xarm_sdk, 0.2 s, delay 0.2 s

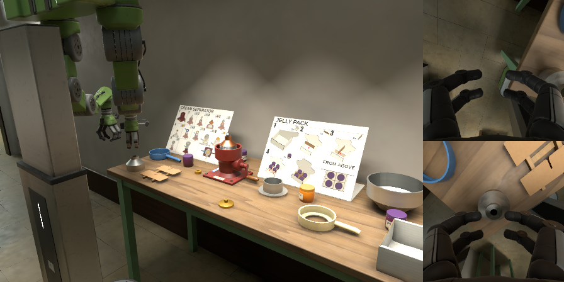R 382 248 896, 0 0 -100, -64 -77 0, 35, tips 18 -26 131, 18 25 130, -18 25 131, -18 -26 131. L 383 467 899, 0 -1 -100, 26 -97 0, 36, tips 19 26 131, 18 -26 131, -18 -26 131, -18 26 131. Base. Camera -489 -1032 1344, 73 63 -27, 65 -76 -3
right.set_servo_cartesian([382.3, 247.8, 896.0, 179.9, -0.1, -39.4])
right.set_gripper_position(238)
right.move_thumb(18.4, -25.9, 130.8)
right.move_index(18.4, 25.4, 130.4)
right.move_middle(-18.4, 25.5, 130.6)
right.move_ring(-18.4, -26.1, 130.9)
left.set_servo_cartesian([383.4, 467.4, 899.0, 179.7, 0.2, 15.1])
left.set_gripper_position(242)
left.move_thumb(18.6, 26.1, 130.9)
left.move_index(18.4, -25.9, 130.7)
left.move_middle(-18.4, -25.6, 130.8)
left.move_ring(-18.4, 25.7, 131.0)
base.move(0.0, 0.0, 0.0)

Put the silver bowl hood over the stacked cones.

right.set_servo_cartesian([380.9, 247.6, 863.2, 179.9, -0.1, -39.4])
right.move_thumb(18.4, -26.2, 130.7)
right.move_index(18.4, 25.4, 130.5)
right.move_middle(-18.4, 25.4, 130.7)
right.move_ring(-18.4, -26.3, 131.0)
left.set_servo_cartesian([383.4, 466.9, 899.3, 179.7, 0.2, 15.1])
left.move_thumb(18.6, 26.4, 130.2)
left.move_index(18.4, -26.1, 130.8)
left.move_middle(-18.4, -25.8, 130.9)
left.move_ring(-18.4, 25.9, 131.1)
base.move(0.0, 0.1, 0.0)
